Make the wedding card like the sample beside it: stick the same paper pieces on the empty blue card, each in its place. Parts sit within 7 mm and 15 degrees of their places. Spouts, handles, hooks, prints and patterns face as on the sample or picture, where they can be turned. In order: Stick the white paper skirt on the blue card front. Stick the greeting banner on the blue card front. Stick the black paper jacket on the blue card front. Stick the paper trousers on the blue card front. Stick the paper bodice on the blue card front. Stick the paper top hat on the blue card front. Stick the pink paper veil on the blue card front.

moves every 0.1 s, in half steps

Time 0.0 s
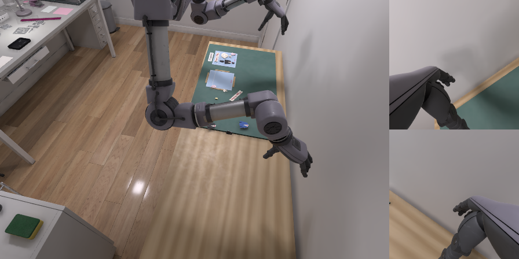C552 R580653339500600500598500479096t515488623i526605624m505606625r484606622l460602603e480625364 L604635517500600500402500521096t515512623i526395624m505394625r484394622l460398603e514628544

hold
Lm500502500
Lm500519499r501511501l500502501
Lm500544485r504542494l505524507
Li500501500m500554462r505562467l511553495
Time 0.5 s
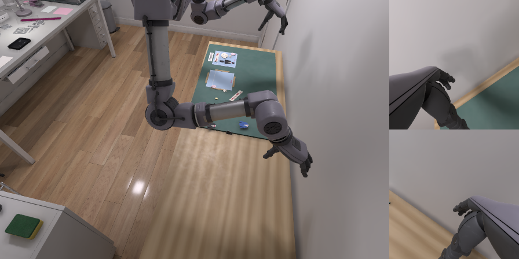C552 R580653339500600500598500479096t515488623i526605624m505606625r484606622l460602603e480625364 L604635517500600500402500521096t515512623i526395624m505408625r485402623l461400604e514628544

Lm500539457r503549448l512559467
Lm500516470r501520459l507536454
Li500499500m500504488r500503481l501509467
Lm500501494r500501493l499498486
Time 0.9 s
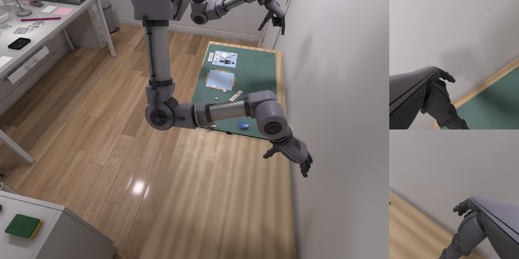C552 R580653339500600500598500479096t515488623i526605624m505606625r484606622l460602603e480625364 L604635517500600500402500521071t515512623i526396624m505456579r489460573l473464569e514628544

Lm500500496r500500495l500499494
B498500497
B492500487
Lr500500499 B483501474
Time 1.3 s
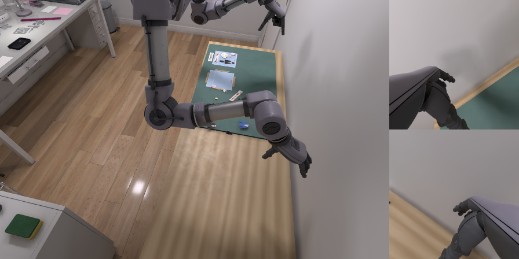C552 R579653339500600500598500478096t515488623i526605624m505606625r484606622l460602603e478625364 L604635517500600500402500522072t515512623i526395625m505456575r489460567l473462560e514628544

B474501461
B466502449
B460502440
B454503430
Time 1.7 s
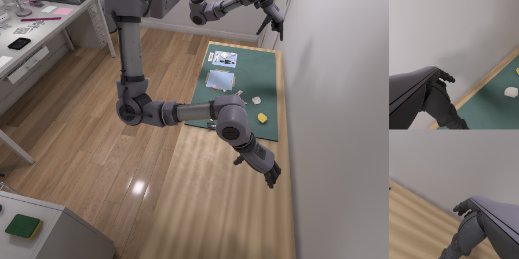C552 R554653331500600500594500467096t515488623i526605624m505606625r484606622l460602603e453625369 L599635505500600500406500533072t515512623i526395625m505456575r489460566l473462560e513628542

B451503425
B448504421
B447505420
B448505420
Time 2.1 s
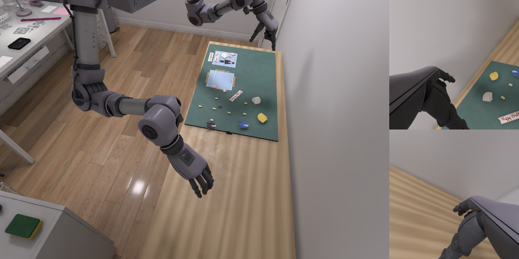C552 R498653325500600500583500445096t515488623i526605624m505606625r484606622l460602603e414625384 L585635483500600500417500555072t515512623i526395625m505456575r489460566l473462560e510628540

B449504421
B454503429
B458503436
B464502444
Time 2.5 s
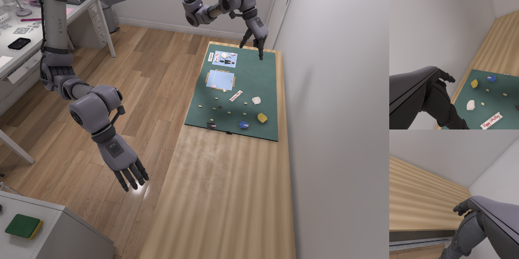C552 R456653330500600500572500430096t515488623i526605624m505606625r484606622l460602603e381625406 L571635469500600500428500570072t515512623i526395625m505456575r489460566l473462560e508628538

B470502454
B478501467
B488500482
hold
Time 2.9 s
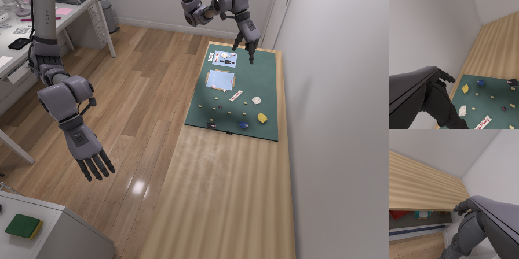C552 R429654338500600500562500422096t515488623i526605624m505606625r484606622l460602603e367625420 L560635461500600500438500578072t515512623i526395625m505456575r489460566l473462560e506628538

hold
hold
hold
hold
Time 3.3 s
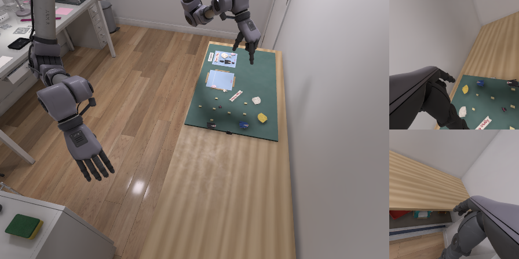C552 R429653337500600500562500422096t515488623i526605624m505606625r484606622l460602603e367625420 L560635461500600500437500578072t515512623i526395625m505456575r489460566l473462560e507628538

hold
L504506500500498500500t500497501i500503501
L509516501500496500500t500494501i499506501
L522540501500490500500t500491501i499509501
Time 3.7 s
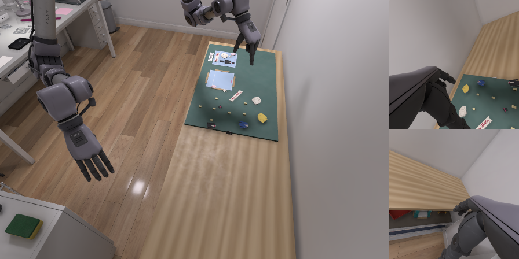C552 R429653337500600500562500422096t515488623i526605624m505606625r484606622l460602603e367625420 L561636461500600500437500577067t515509624i526398626m505456575r489460566l473462560e506628538

L538568503500482500500t500490500i499509500
L554596505500474500500t500490499i499509499
L565616505500468500500t500490495i499510494
L569628503499466498500t500492494i499510490
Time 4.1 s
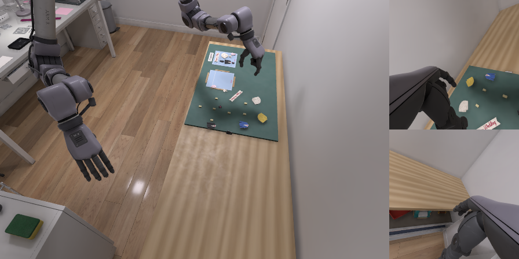C552 R429653337500600500562500422096t515488623i526605624m505606625r484606622l460602603e367625420 L571654462499600500425499566046t515495623i524412624m505456575r489460566l473462560e503629537

L573640503499466498500t500495493i500505493
L571642504499466498500t500496493i500503494
L570640505501466497500t500497500i500503500m500500499
L563630504501470497500t500490500i499510498m500500497r500499498l500500498
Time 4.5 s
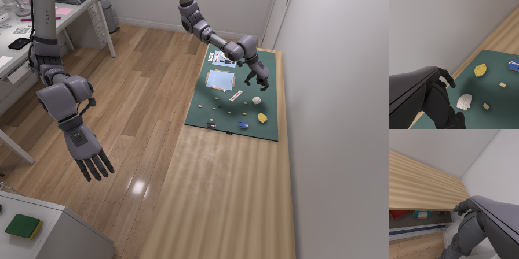C552 R429653337500600500562500422096t515488623i526605624m505606625r484606622l460602603e367625420 L587686462499600500410499544035t515488616i524420616m505456574r489460566l473462560e503631527

L548606501499476498500t500499500i500501500m500501500r500499500l500500499
L533570501499484498500t500495497i500503498m500500499r500500499l500500499
L515534500499492498500t501492497i500506498m500500497r500500497l500500498
L506512499m500500497r500500497
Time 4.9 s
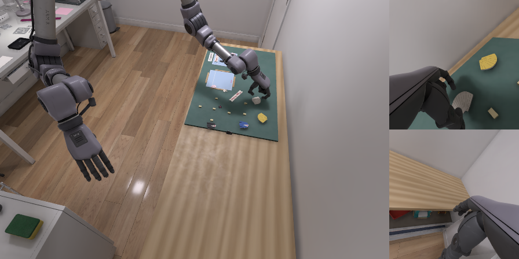C552 R429653337500600500562500422096t515488623i526605624m505606625r484606622l460602603e367625420 L593698463499600500406499535022t516479614i523428613m505456571r489459563l473462557e506630518

L503504501501498497500t500507499i501493500m500500502r500500502l500500502
Li501490501
Lt499509500l500500502
L500500500
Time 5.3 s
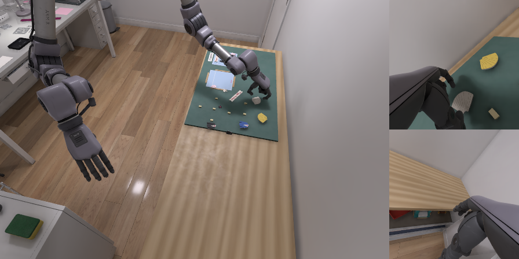C552 R429653337500600500562500422096t515488623i526605624m505606625r484606622l460602603e367625420 L593699463500600500406500535035t516488613i524420614m505456574r489460566l473462560e506630517

L499504498
L497510497
L497512497
L499512498
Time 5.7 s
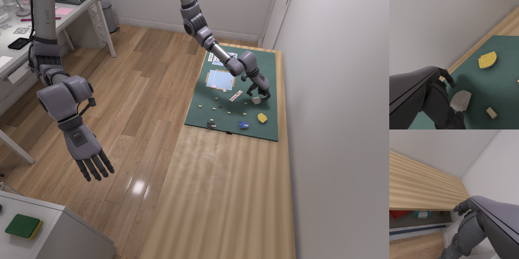C552 R429653337500600500562500422096t515488623i526605624m505606625r484606622l460602603e367625420 L593701462500600500406500534035t515488613i524419614m505456574r489460566l473462560e506630517

L499510498
L499510498
L499512498
L500512500
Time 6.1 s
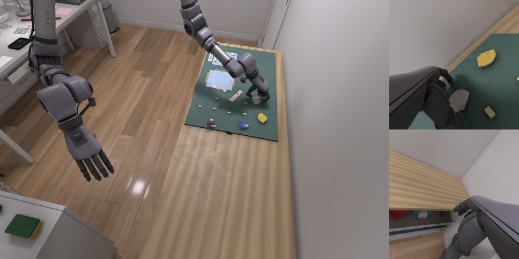C552 R429653337500600500562500422096t515488623i526605624m505606625r484606622l460602603e367625420 L593703462500600500406500534035t515488613i524419614m505456574r489460566l473462560e506630515

L500512500
L498514501
L500512500
L500512500
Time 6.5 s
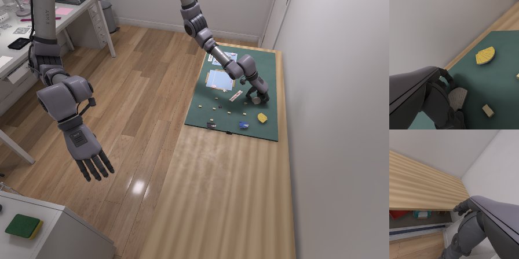C552 R429653337500600500562500422096t515488623i526605624m505606625r484606622l460602603e367625420 L593705462500600500406500535035t515488613i524419614m505456574r489460566l473462560e506630514

L500512500
L500500500
hold
hold
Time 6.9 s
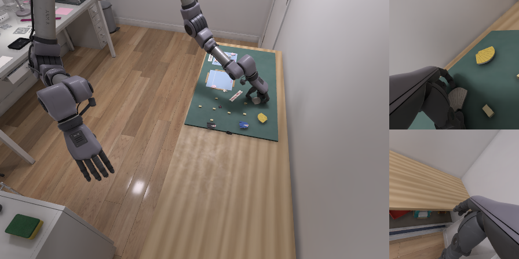C552 R429654337500600500562500422096t515488623i526605624m505606625r484606622l460602603e367625420 L593705462500600500406500535036t515489613i524419614m505456574r489460566l473462560e507630514

hold
hold
hold
Lt500499500
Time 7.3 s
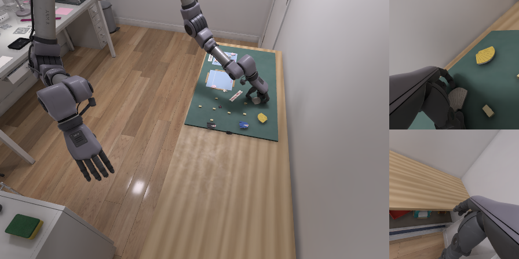C552 R429653337500600500562500422096t515488623i526605624m505606625r484606622l460602603e367625420 L593705462500600500406500535036t515489613i524419614m505456574r489460566l473462560e507630514

hold
hold
L501502502498502501500t500497496i500503496
L501504502t500495495i500505495
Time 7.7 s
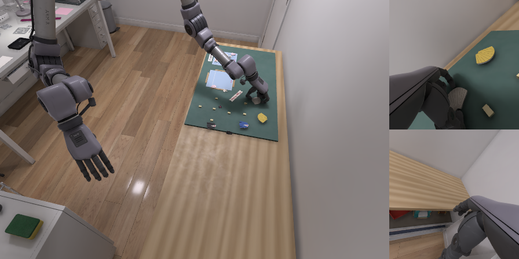C552 R429653337500600500562500422096t515488623i526605624m505606625r484606622l460602603e367625420 L593706462500600500406500535032t515486611i524422612m505456574r489460566l473462560e507630514

Lt500495496
Lt500495499i500504499
Lt500496500i499505500
Lt500494500
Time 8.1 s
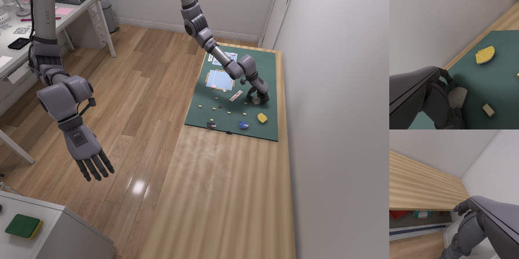C552 R429653337500600500562500422096t515488623i526605624m505606625r484606622l460602603e367625420 L593706462500600500406500535026t515482609i523426610m505456574r489460566l473462560e507630514

Lt500498499i500501499
Lt501495499i500503499m500500498r500500498l500500498
Li500504499m500500497r500500497
Lm500500497r500500497l500500497
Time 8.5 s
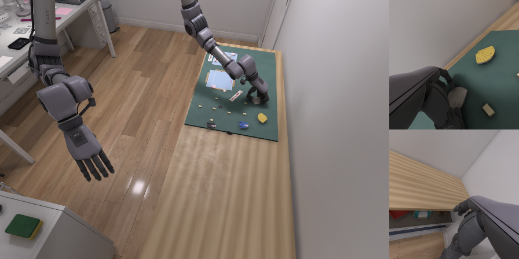C552 R429653337500600500562500422096t515488623i526605624m505606625r484606622l460602603e367625420 L593706462500600500406500535025t515481609i523425610m505456572r489460564l473462558e507630514

Lm500500497r500500497
Lm500500497r500500497l500500498
L500500500m500500497r500500497l500500498
L500494500
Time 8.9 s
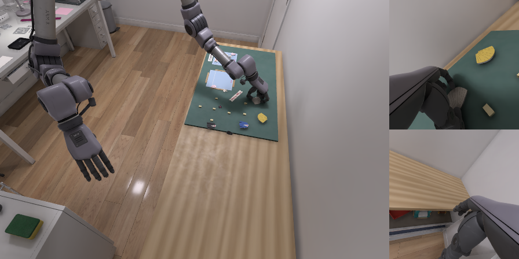C552 R429653337500600500562500422096t515488623i526605624m505606625r484606622l460602603e367625420 L593706462500600500406500535025t515481609i523425610m505456568r489459560l473462555e507630514

L500486500t501495499m500500497r500499498l500499498
L499474503500504500500
L492468508500512500500
L483474521500530500500i500505498m500499499r500499499l500499499
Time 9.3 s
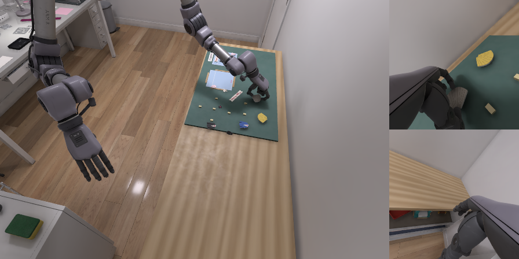C552 R429653337500600500562500422096t515488623i526605624m505606625r484606622l460602603e367625420 L592701463500600500409500541025t515481609i523425610m505456565r488458558l473461553e506630518

L470484532500550500500
L461490545500568500500
L452488551500582500500
L448486557500590500500
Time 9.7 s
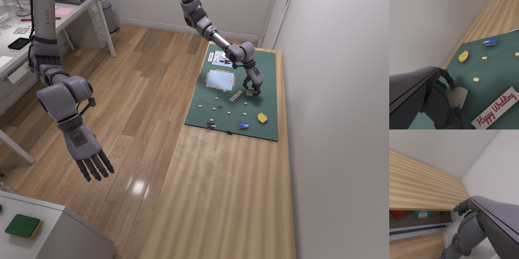C552 R429653337500600500562500422096t515488623i526605624m505606625r484606622l460602603e367625420 L583698472501600500439500579026t515481609i523425610m505455565r488458558l472461553e506629536

L447488558498594501500
L447492558499592503500
L447494558499594503500
L447496558499594503500
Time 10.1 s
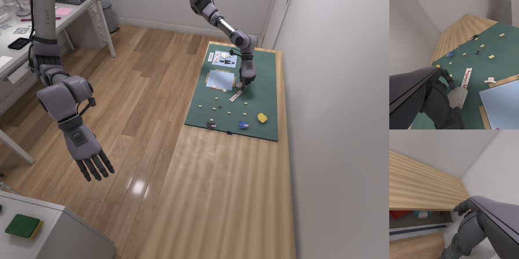C552 R429654337500600500562500422096t515488623i526605624m505606625r484606622l460602603e367625420 L572697484501600500500500600026t515481609i523425610m505455565r488458558l472461553e513620553

L447500558499594503500
L447504558499592503500
L447506558499592503500
L448510557501592502500
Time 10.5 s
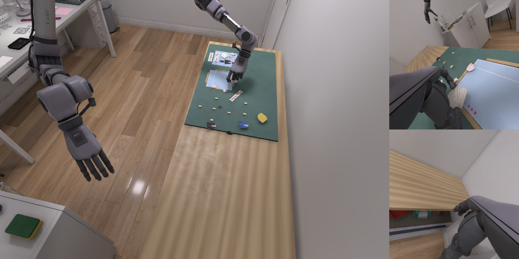C552 R429653337500600500562500422096t515488623i526605624m505606625r484606622l460602603e367625420 L561697496501600499560500580026t515481609i523425610m505455565r488458558l472461553e519615556

L447512558501594502500
L447516558503592501500
L448516557503590501500
L453516548503578501500
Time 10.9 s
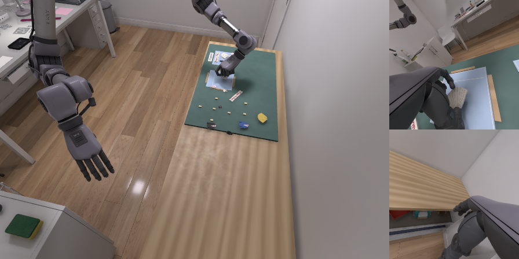C552 R429654337500600500562500422096t515488623i526605624m505606625r484606622l460602603e367625420 L552700506501600499593500536026t515481609i523425610m505455565r488458558l472461553e516618553

L463514540503564501500
L477510527503542501500
L488504514503522501500
L496502506
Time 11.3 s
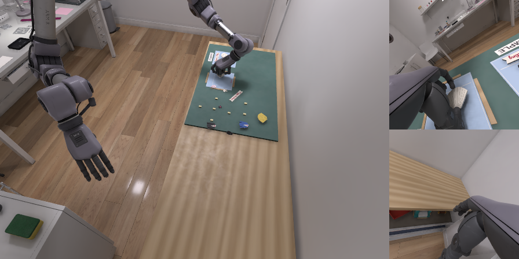C552 R429653337500600500562500422096t515488623i526605624m505606625r484606622l460602603e367625420 L547702512500600499600500503026t515481609i523425610m505455565r488458558l472461553e512622551

hold
L501500502500500500500
L500500500
hold
L502508499
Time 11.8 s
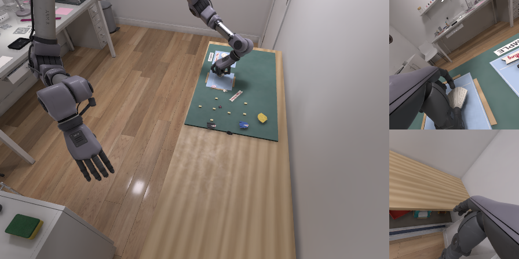C552 R429653337500600500562500422096t515488623i526605624m505606625r484606622l460602603e367625420 L546702512500600499600500503026t515481609i523425610m505455565r488458558l472461553e512622551

L503514497
L501516497
L499514498
L498512501
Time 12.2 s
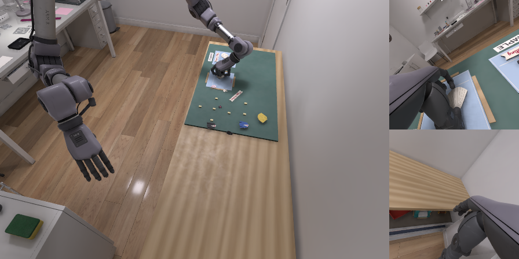C552 R429653337500600500562500422096t515488623i526605624m505606625r484606622l460602603e367625420 L547705512500600499600500503026t515481609i523425610m505455565r488458558l472461553e511623548

L498512501
hold
hold
hold
hold
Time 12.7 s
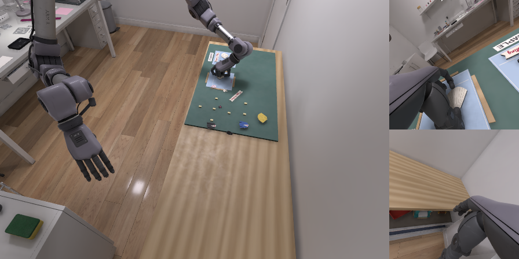C552 R429654337500600500562500422096t515488623i526605624m505606625r484606622l460602603e367625420 L547706512500600500600500503026t515482609i523425609m505455565r488458558l472461553e511623547

hold
hold
hold
L498502501
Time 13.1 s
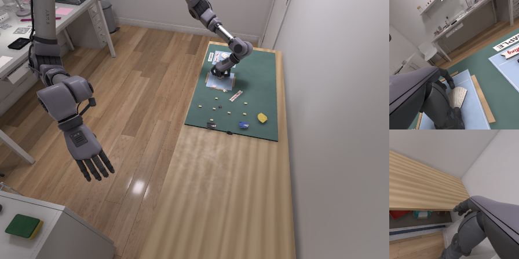C552 R429654337500600500562500422096t515488623i526605624m505606625r484606622l460602603e367625420 L547706512500600500600500503026t515482609i523425609m505455565r488458558l472461553e511623547

L500500500
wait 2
Lt501497500i500502500
Lt500500499i500501500
Lt500501500i500499500
hold
Lt500502500i500498500
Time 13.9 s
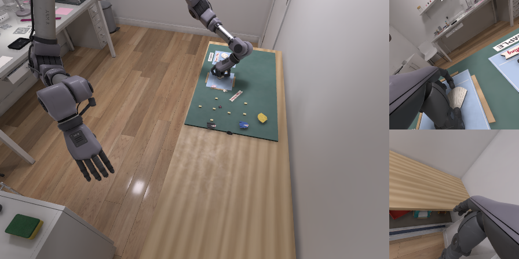C552 R429653337500600500562500422096t515488623i526605624m505606625r484606622l460602603e367625420 L547706512500600500600500503028t515483609i524424609m505455565r488458558l472461553e511623547

Lt500502500i500498501
Lt500504501i500497502m500500502r500501502l500501501
Lt500503501m500501505r500501505l500501504
Li500499501m500501507r500501505l500501505
Lr500501505l500501504
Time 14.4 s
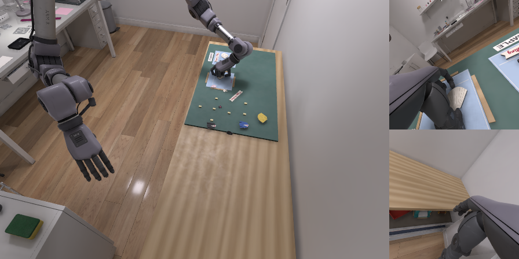C552 R429653337500600500562500422096t515488623i526605624m505606625r484606622l460602603e367625420 L547706512500600499600500503032t515486609i524422611m505456570r489459562l473462556e511623547

Lm500500504l500501503
Lr500501502
L500498500r500500501l500500501
L500496500m500500501r500500501
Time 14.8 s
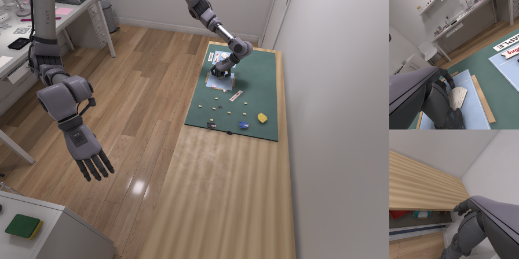C552 R429653337500600500562500422096t515488623i526605624m505606625r484606622l460602603e367625420 L547706512500600499600500503032t515486610i524422611m505456574r489460565l473463559e511623547

L500492500
L500486500
L500480500500498500500
L503474497500494500500
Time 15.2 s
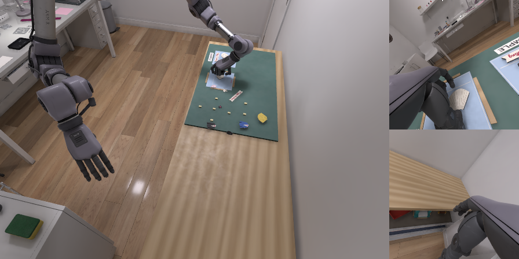C552 R429653337500600500562500422096t515488623i526605624m505606625r484606622l460602603e367625420 L547702512500600500600500503032t515486610i524422611m505456574r489460566l473463559e511622550

L506478489500478500500
L511484476500458500500
L515488463500436500500
L521490452498418501500
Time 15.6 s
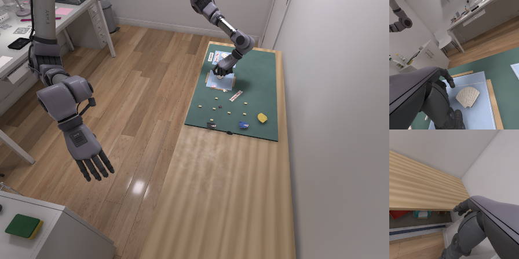C552 R429653337500600500562500422096t515488623i526605624m505606625r484606622l460602603e367625420 L549699506500600500593500537032t515486610i524422611m505456574r489460566l473463559e514619554

L524490448498406501500
L525490446498400501500
L524492444500398500500
L523496442500400500500
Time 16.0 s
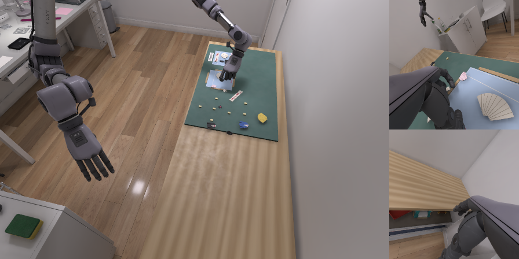C552 R429654337500600500562500422096t515488623i526605624m505606625r484606622l460602603e367625420 L554697495500600501548499588032t515486610i524422611m505456574r489460566l473463559e514615561

L523500442497400499500
L524502444497402499500
L524504444499400498500
L523504442499400498500
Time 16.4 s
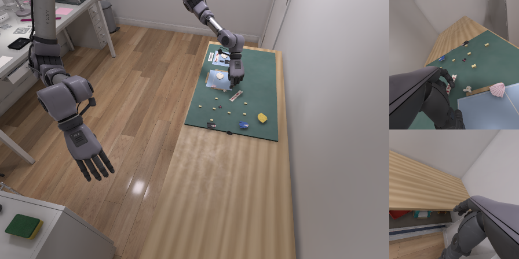C552 R429654337500600500562500422096t515488623i526605624m505606625r484606622l460602603e367625420 L559698484499600500480499598032t515486610i524422611m505456574r489460566l473463559e503620561

L522508440498400496500
L523510442500402496500
L522510445501408497500
L519508453501422497500
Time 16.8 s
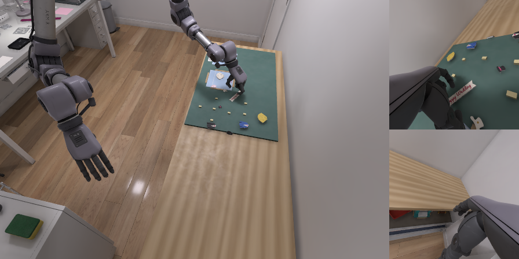C552 R429653337500600500562500422096t515488623i526605624m505606625r484606622l460602603e367625420 L563700472499600499424500565032t515486610i524422611m505456574r489460566l473463559e488631544

L514506466501442497500
L507504480501464497500
L502502490501484497500
L501502497
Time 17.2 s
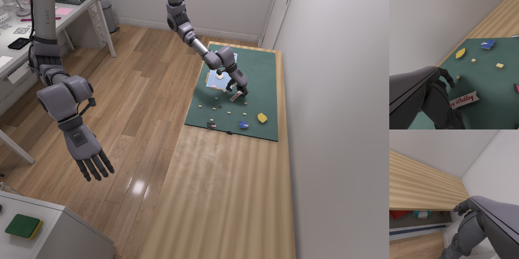C552 R429653337500600500562500422096t515488623i526605624m505606625r484606622l460602603e367625420 L565700469500600499412500547032t515486610i524422611m505456574r489460566l473463559e484633533

hold
hold
hold
L500508500503500501500t500496499i500503499
L501516502t500492499i499507499
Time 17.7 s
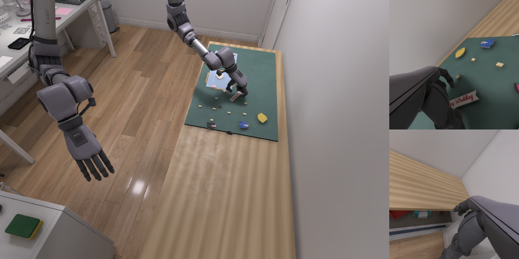C552 R429654337500600500562500422096t515488623i526605624m505606625r484606622l460602603e367625420 L565701469500600500412500547029t515484609i524423610m505456574r489460566l473463559e484633533

L500520500t500490499i499510499
L500518500t500497499i500503499m500500499
L500514500t500501500i500501500m500500501
L500510500t500499500i500502500m500500501
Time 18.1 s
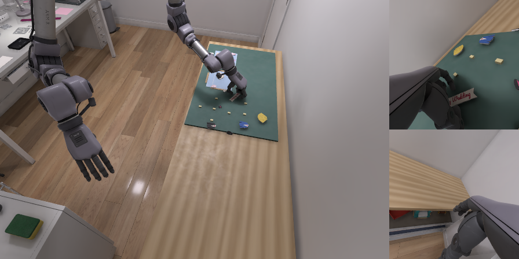C552 R429653337500600500562500422096t515488623i526605624m505606625r484606622l460602603e367625420 L565705469500600500412500547021t515479608i523429610m505456574r489460566l473463559e484634531

L498508501t500497500
Lt500499499i500502499m500500499
L500502500t501496499i500504498m500500497r500500498l500499498
Lt500499500i500501500m500500499r500500501l500500501
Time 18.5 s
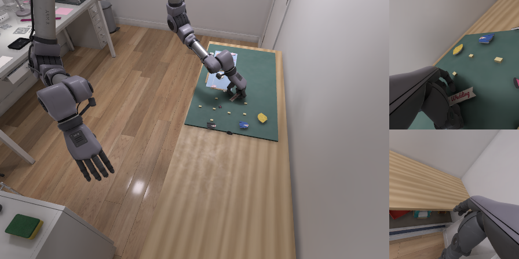C552 R429653337500600500562500422096t515488623i526605624m505606625r484606622l460602603e367625420 L565706469500600500412500547015t516475608i523434608m505456573r489460565l473462558e484634531

Li500501500r500500501l500500501
Li500498501m500500501
Li500501500m500500501
L500502500t500496500i500504500
Lt500495500
Li500504500
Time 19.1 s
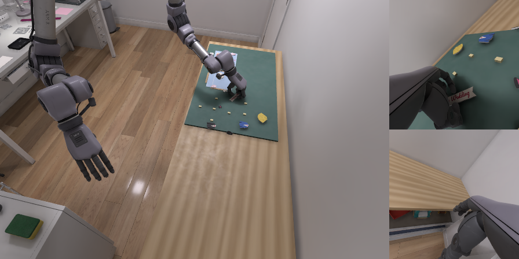C552 R429653337500600500562500422096t515488623i526605624m505606625r484606622l460602603e367625420 L565706469500600500412500547010t515472608i522437609m505456574r489460566l473462560e484634531

Li500504500
Lt500498500i500504500
Lt500498500i500504500
Lt500497500i500504500
